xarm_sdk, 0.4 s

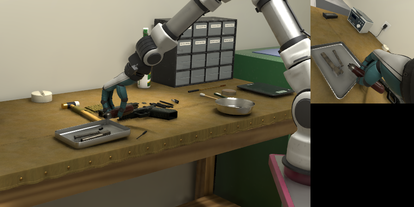R 852 -362 69, 0 0 -100, 93 -38 0, 24, tips 16 26 124, 21 65 125, 4 65 125, -13 63 122. Camera 594 1193 501, 8 -97 -25, -100 -9 3
arm.set_servo_cartesian([851.9, -362.4, 69.4, -179.9, 0.0, 67.7])
arm.set_gripper_position(209)
arm.move_thumb(16.0, 26.3, 124.2)
arm.move_index(20.7, 65.1, 125.3)
arm.move_middle(3.8, 64.8, 125.1)
arm.move_ring(-12.7, 63.5, 121.6)

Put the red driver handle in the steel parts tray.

arm.set_servo_cartesian([923.9, -312.0, 67.3, -180.2, 0.2, 63.2])
arm.set_gripper_position(77)
arm.move_thumb(15.8, 43.7, 119.3)
arm.move_index(21.0, 55.7, 122.5)
arm.move_middle(4.1, 60.5, 123.6)
arm.move_ring(-11.9, 61.3, 120.9)
